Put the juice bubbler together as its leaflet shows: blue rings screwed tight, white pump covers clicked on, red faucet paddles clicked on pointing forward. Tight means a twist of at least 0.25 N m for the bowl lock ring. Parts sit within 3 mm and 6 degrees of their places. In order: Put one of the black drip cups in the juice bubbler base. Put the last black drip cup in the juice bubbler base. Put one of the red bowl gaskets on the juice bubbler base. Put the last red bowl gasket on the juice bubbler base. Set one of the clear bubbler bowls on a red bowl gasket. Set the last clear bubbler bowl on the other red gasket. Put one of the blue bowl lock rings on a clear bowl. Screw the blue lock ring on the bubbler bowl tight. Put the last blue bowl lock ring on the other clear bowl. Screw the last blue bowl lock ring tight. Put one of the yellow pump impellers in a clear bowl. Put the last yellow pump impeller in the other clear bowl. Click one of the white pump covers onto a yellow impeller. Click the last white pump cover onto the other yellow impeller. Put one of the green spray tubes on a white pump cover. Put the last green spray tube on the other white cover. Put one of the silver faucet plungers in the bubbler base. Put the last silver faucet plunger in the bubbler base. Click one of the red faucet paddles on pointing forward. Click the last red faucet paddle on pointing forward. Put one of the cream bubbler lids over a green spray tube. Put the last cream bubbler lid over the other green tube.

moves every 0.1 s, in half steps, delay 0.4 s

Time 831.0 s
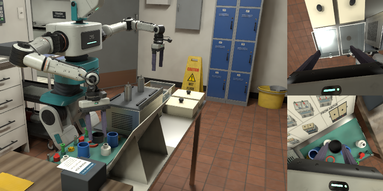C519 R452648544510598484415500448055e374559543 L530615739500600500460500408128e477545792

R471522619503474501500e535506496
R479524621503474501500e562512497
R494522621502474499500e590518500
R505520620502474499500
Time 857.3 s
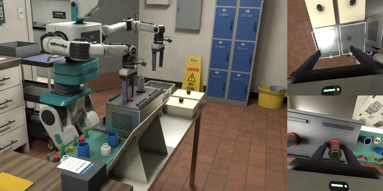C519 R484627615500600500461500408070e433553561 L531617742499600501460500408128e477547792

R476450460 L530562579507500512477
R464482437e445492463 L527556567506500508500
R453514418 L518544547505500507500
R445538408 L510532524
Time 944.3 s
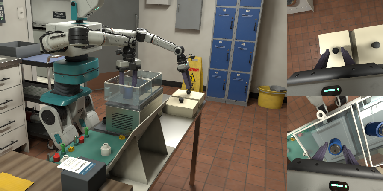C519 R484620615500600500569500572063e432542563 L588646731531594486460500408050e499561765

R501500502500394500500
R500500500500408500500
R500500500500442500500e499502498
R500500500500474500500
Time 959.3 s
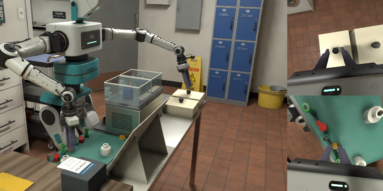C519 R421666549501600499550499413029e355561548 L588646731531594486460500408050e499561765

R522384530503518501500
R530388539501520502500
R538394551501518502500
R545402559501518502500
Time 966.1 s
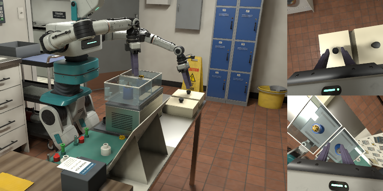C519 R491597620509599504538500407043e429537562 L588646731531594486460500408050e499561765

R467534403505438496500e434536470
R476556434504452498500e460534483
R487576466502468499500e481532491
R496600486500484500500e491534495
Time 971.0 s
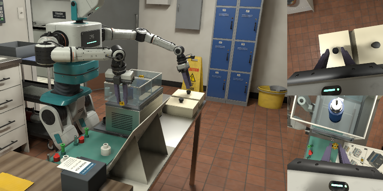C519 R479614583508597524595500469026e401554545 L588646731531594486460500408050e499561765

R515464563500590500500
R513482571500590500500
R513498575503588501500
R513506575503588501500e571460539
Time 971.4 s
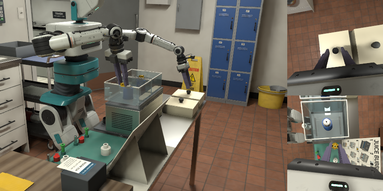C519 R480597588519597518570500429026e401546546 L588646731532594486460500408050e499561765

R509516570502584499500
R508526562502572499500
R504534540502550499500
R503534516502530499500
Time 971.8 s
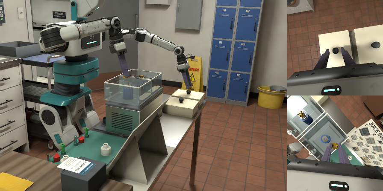C519 R483594606525597500501499400026e415538553 L588646731532594486460500408050e499561765

R500524504502514499500
R499512503
hold
hold
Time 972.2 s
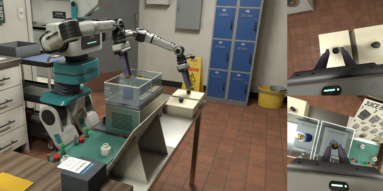C519 R485600615524597490464499407026e426535560 L588646731531594486460500408050e499561765

hold
hold
hold
R500502500
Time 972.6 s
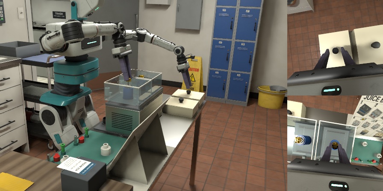C519 R484602615524597490461500408026e426536560 L588646731532594486460500408050e499561765

hold
R499506498
R499508498
R500510500
R500510500
R500512500
R500512500
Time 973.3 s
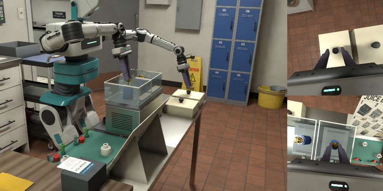C519 R484603615524597490461500408026e426537560 L588646731531594486460500408050e499561765

R500510500
R500510500
R500510500
R500510500
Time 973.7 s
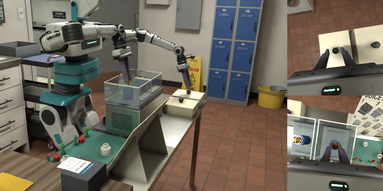C519 R484606615524597490461500408026e427538560 L588646731531594486460500408050e499561765

R500508500499500498500
hold
hold
hold
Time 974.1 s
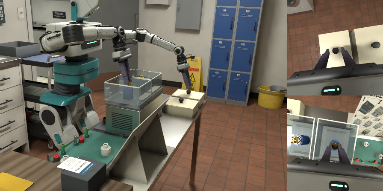C519 R484608615524597490461500408026e427539560 L588646731531594486460500408050e499561765

R500502500501500502515
R500502500500500500514
hold
hold
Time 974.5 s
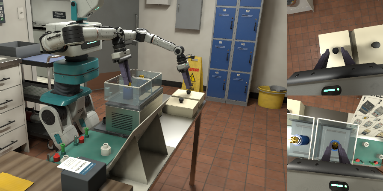C519 R484608615525596489461500408026e427539559 L588646731532594486460500408050e499561765

hold
hold
hold
hold
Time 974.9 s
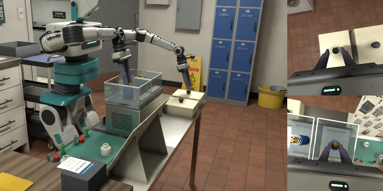C519 R484609615525596489461500408040e427539559 L588646731531594486460500408050e499561765

R499472498501500502500e495480502
R497446493501500502522
R485434476501500502500
R470442452502500504500
R454468424502500505500
R442498403502500505500
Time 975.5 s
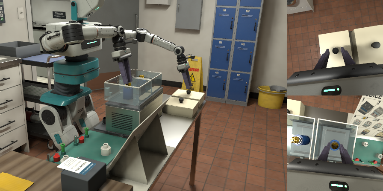C519 R484601614524597490461500408040e426536559 L588646731531594486460500408050e499561765

R437522396503502507500
R435538397501502508500e394538461
R436548399501500508500
R440550402501500508500
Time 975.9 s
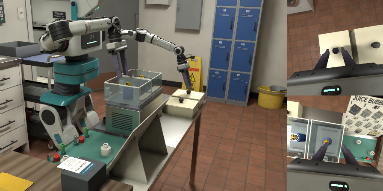C519 R473596596521598492461501408062e409537550 L588646731531594486460500408050e499561765

R440556402501500508500
R442558401501500508500
R440558404501502508500
R441560406501502508500
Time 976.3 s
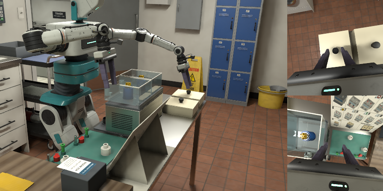C519 R459606574515599494461501408062e386547544 L588646731531594486460500408050e499561765

R441560404501500508500
R441560404501500508500
R441560404501500506500
R441560406501500506500
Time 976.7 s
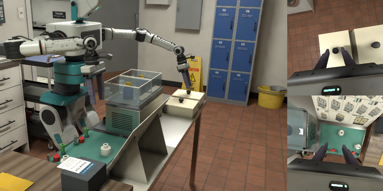C519 R446620553509600497460500408062e367555544 L588646731531594486460500408050e499561765

R444564407502500505500
R448570411502500505500
R454576424501500506500
R463576440
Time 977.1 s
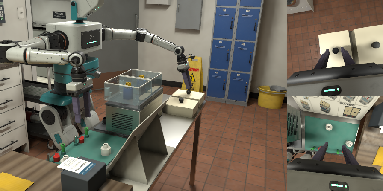C519 R435631534505600498460500408062e358558547 L588646731532594486460500408050e499561765

R480562463499500503500
R493542484
R498524495
R502510499
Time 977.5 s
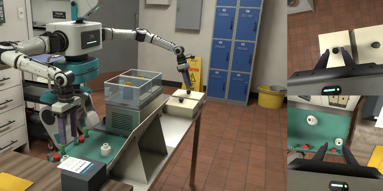C519 R424648517500600500460501408062e358559547 L588646731531594486460500408050e499561765

hold
R500502500
hold
R500500500
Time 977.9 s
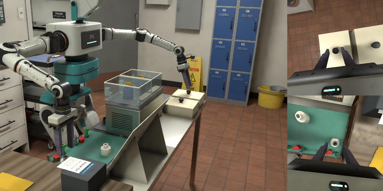C519 R423654515500600500460500408062e361560546 L588646731532594486460500408050e499561765

R501502502
R501518502
R500536500
R498552501
R499558503
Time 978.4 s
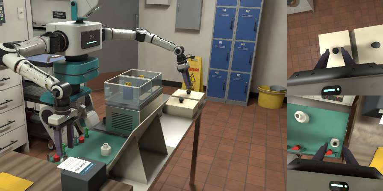C519 R423654515500600500460500408062e361560546 L588646731532594486460500408050e499561765

R500544500
R500528500
R500516500
R500508500
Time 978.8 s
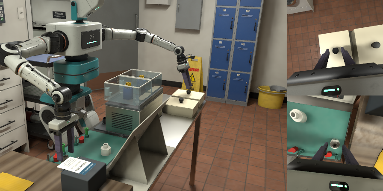C519 R423665515500600500460500408062e365561545 L588646731531594486460500408050e499561765

hold
hold
R502500499500500500468
hold
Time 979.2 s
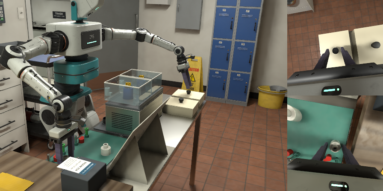C519 R423669515500600500460500408062e366562545 L588646731532594486460500408050e499561765

hold
hold
hold
hold
hold
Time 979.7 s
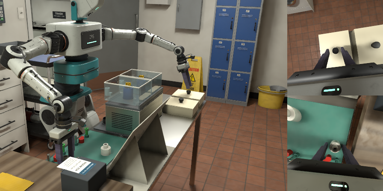C519 R423669515500600500460500408047e367562545 L588646731531594486460500408050e499561765

hold
R501472502
R502440505
R507410516
R516392528
R525388542
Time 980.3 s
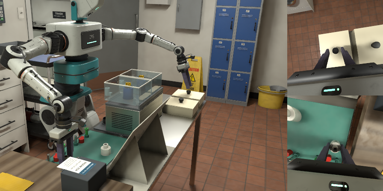C519 R423667515500600500460500408045e365562545 L588646731531594486460500408050e499561765

R531392556
R539400570
R544408581
R549418588
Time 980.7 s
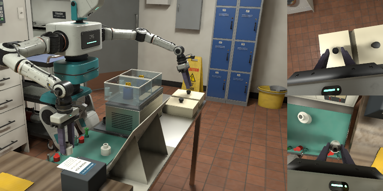C519 R427645521500600499460500408045e358559547 L588646731532594486460500408050e499561765

R553426592
R555434596e557484486 Le501500502
R557438600e569478487
R557442601e578474490
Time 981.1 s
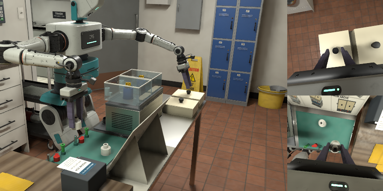C519 R434626535500600499460499408045e361557546 L588646731531594486460500408050e499561765

R558448603
R559452605
R559456605
R560460607
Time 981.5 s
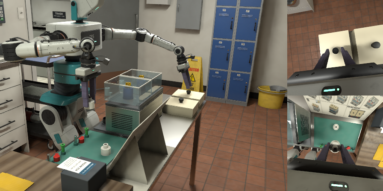C519 R446612556500600499460499408045e375553543 L588646731532594486460500408050e499561765

R560462607e603462527
R562462606e604458538
R562462606e604462548
R562464606e599466557
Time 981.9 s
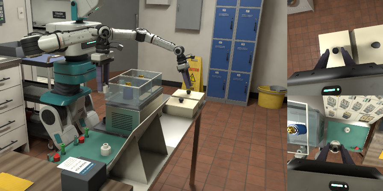C519 R461600582499600499460499408045e398547545 L588646731532594486460500408050e499561765

R560464607e594468566
R561468609e589470574
R561472609e582472582
R562480608e577478591
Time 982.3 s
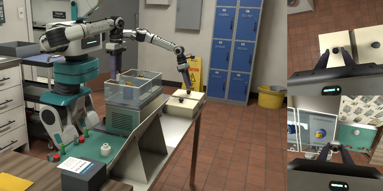C519 R474592606499600499460499408045e421538556 L588646731532594486460500408050e499561765

R565488609e570486596
R563504610e563494599
R560522603e553506597
R548550580e541522574
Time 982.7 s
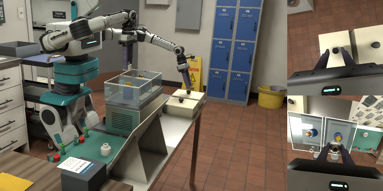C519 R486586627499600500460499408045e440532575 L588646731532594486460500408050e499561765

R534568553e528532544
R518562527
R507546506
R502528499
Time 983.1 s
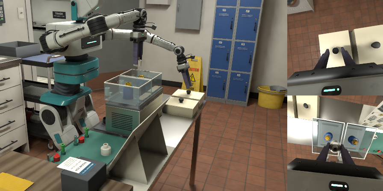C519 R500591652499600499460499408045e452533596 L588646731532594486460500408050e499561765

R501512497
R499504498
R499502498
hold
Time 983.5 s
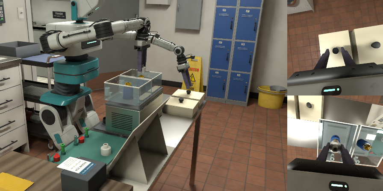C519 R502601656500600500460500408045e455538598 L588646731532594486460500408050e499561765

hold
hold
R500500500
R500502500
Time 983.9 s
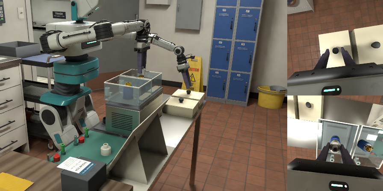C519 R502602656500600500460500408045e455539598 L588646731531594486460500408050e499561765

R498504501
R498508501
R500510500
R502510499
R500508500
R500508500
R500510500
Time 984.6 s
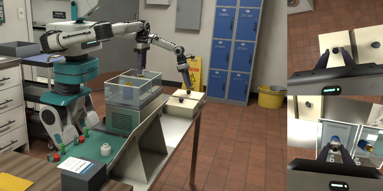C519 R502603656500600500460500408045e455539597 L588646731531594486460500408050e499561765

R500510500
R500510500
R500510500
R500510500
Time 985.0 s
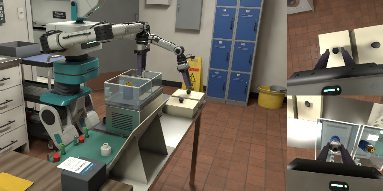C519 R502605656500600500460500408045e455541597 L588646731532594486460500408050e499561765

R500510500
R500510500
R500510500
R500508500
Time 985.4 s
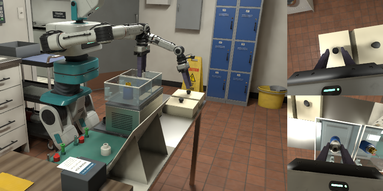C519 R502607656500600500460500408045e455542597 L588646731531594486460500408050e499561765

hold
hold
R500502500
R500498500
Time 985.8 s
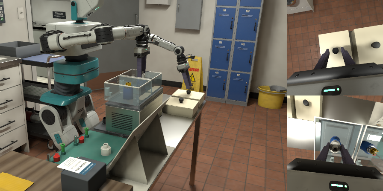C519 R502609656500600500460500408045e455542597 L588646731532594486460500408050e499561765

hold
hold
hold
R500500500500500500515
R500500500500500500514
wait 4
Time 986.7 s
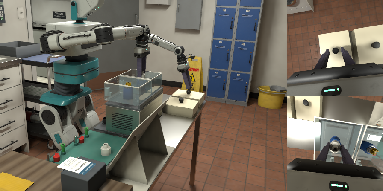C519 R502609656500600500460500408060e455543597 L588646731532594486460500408050e499561765

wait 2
R500474500
R499448498
R497438493e490466498
R491442480500500500503e485464487
R481458447
